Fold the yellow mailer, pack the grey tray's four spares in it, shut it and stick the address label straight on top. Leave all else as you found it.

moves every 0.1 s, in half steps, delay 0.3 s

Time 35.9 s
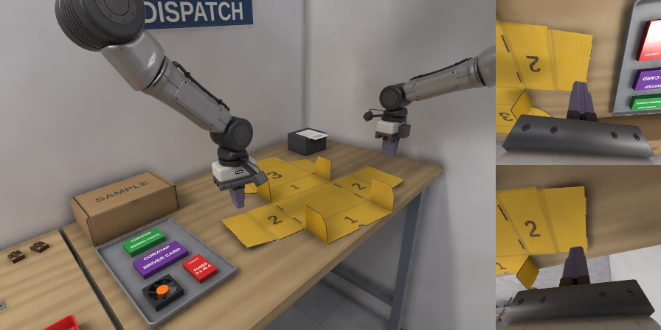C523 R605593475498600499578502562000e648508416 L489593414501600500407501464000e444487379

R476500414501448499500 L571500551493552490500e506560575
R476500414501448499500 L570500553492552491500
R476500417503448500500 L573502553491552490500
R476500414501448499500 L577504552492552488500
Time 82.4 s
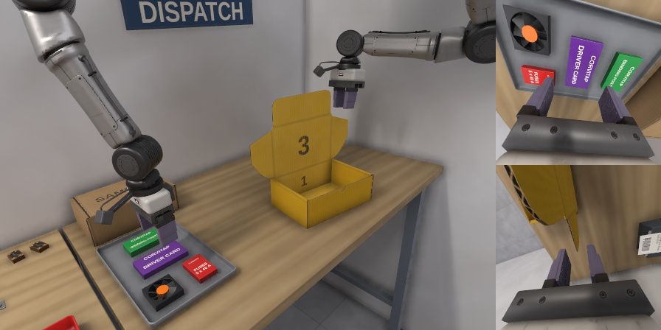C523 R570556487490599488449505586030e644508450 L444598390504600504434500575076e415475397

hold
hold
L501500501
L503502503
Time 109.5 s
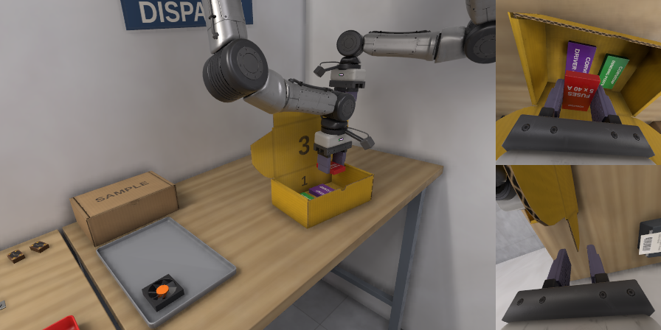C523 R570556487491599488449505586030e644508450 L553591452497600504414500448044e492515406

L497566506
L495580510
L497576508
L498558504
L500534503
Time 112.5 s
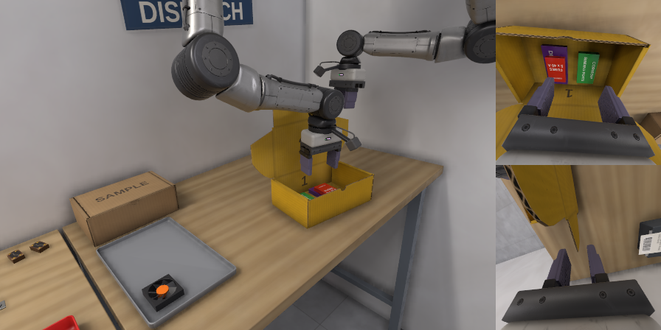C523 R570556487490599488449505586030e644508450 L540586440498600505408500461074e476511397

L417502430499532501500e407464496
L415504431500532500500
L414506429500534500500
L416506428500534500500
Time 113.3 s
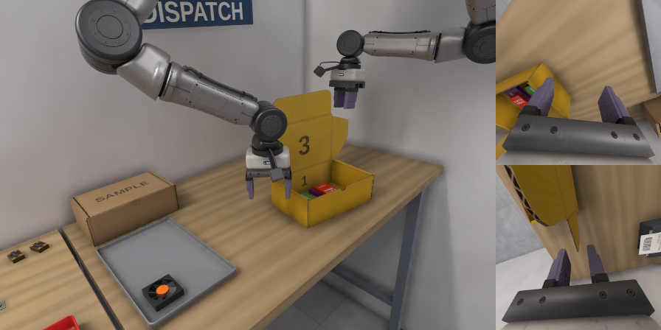C523 R570556487491599488449505586030e644508450 L504587410500600506401500510074e438495393

L415506431500534500500
L416506428499532501500
L415506431500532500500
L417506430500532500500
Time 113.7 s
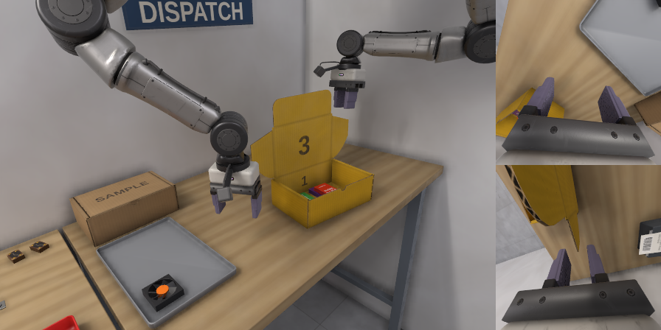C523 R570556487490599488449505586030e644508450 L486589395502600506406500534074e425486395

L417506430500532500500
L416506428500532500500e484484504
L420512433500530500500e493494501
L440542452499524501500
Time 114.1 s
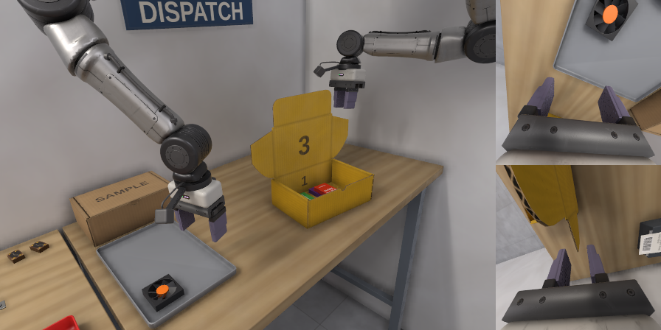C523 R570556487490599488449505586030e644508450 L468590380503600505417500555074e419480395

L465568470499516501500
L488556490
L497522497
hold
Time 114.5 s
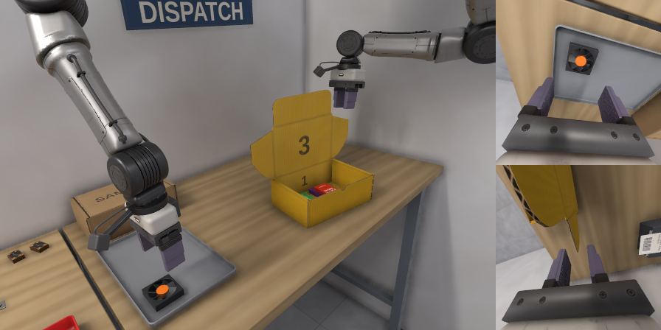C523 R570556487490599488449505586030e644509450 L452594366504600504431500572074e419479395

hold
hold
hold
hold
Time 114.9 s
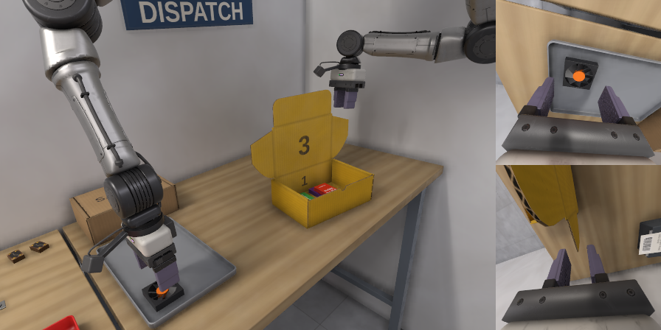C523 R570556487491599488449505586030e644509450 L450601365504600504433500574074e423483394

L501500501
hold
hold
hold
L499534501500500500495
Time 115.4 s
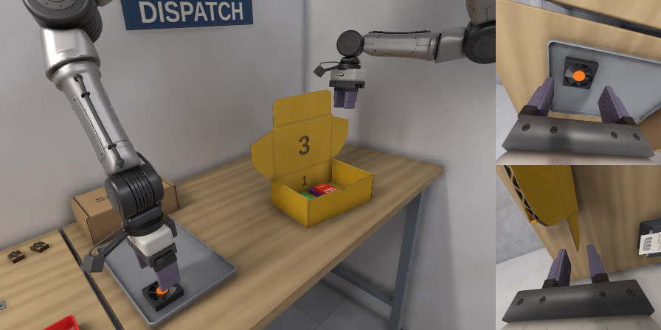C523 R570556487491599488449505586030e644509450 L450601365504600504433500574074e423483394

L497566500
L503564500
L501542499
L497524500
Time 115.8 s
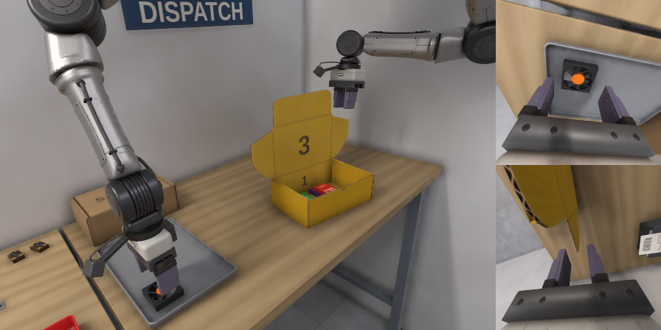C523 R570556487490599488449505586030e644509450 L450606365504600504433500574074e425485394

L499514501
L500506500
hold
hold
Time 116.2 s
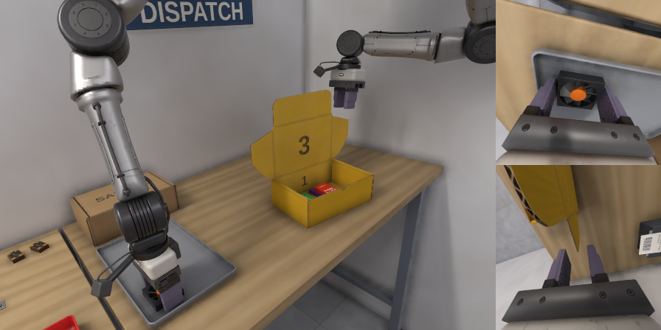C523 R570556487491599488449505586030e644509450 L450614365504600504433500574069e433494395

L499502499500500500497
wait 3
L500502500500500500496
L500502500
L500502500500500500497
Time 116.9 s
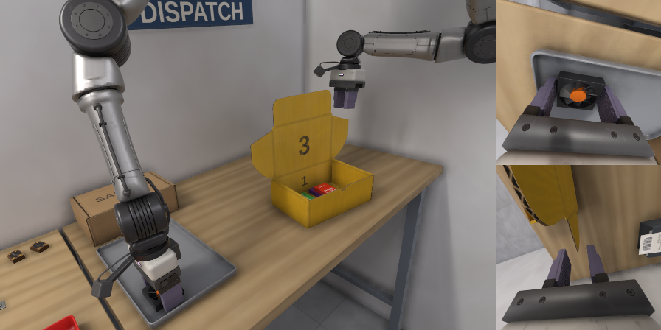C523 R570556487491599488449505586030e644509450 L450614365504600504433500574069e434494395

hold
L500502500500500500497
hold
L501502501500500500497
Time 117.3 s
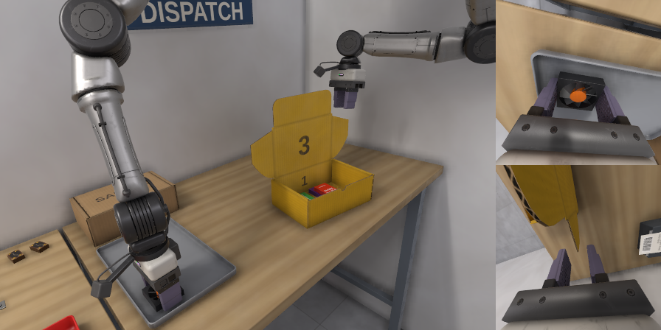C523 R570556487491599488449505586030e644509450 L450614365504600504433500574063e434494395

hold
L501494501
L501482501
L500452500
L499416499500498500500
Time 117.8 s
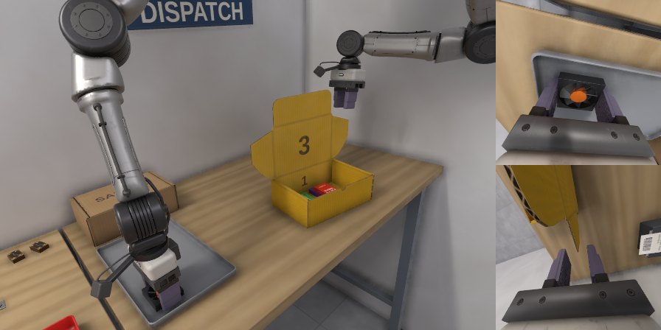C523 R570556487491599488449505586030e644509450 L450614365504600503433500574060e434494395

L511400509500492500500e426424499
L533408530501482499500e440438509
L560434554501474499500
L578464567500466500500
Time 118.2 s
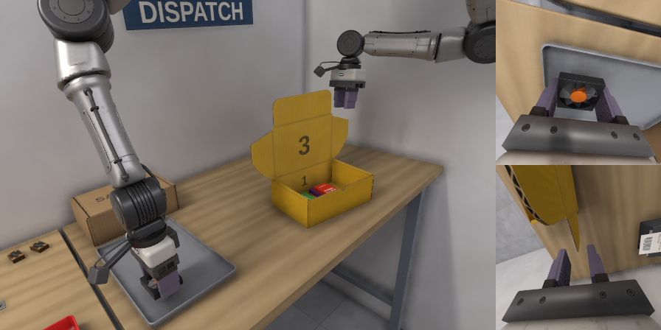C523 R570556487491599488449505586030e644509450 L450605365504600503432500574060e426486394

L586486573500462500500
L588492576501460499500
L588492576501460499500
L587492575500460500500e530534497
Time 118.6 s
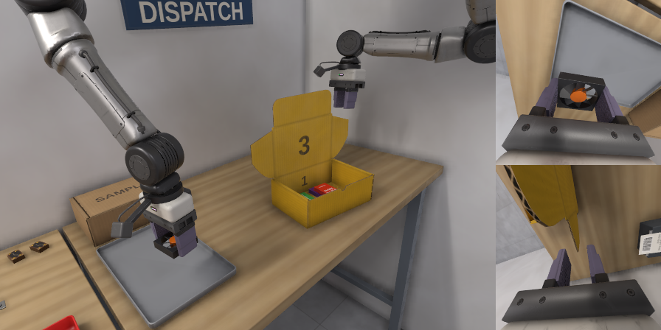C523 R570556487490599488449505586030e644508450 L460590374503600504420500561060e417477395

L587494578500460500500e537538496
L586492576500460500500e544538492
L587492575501460499500e554540488
L587494575501460499500e561542487
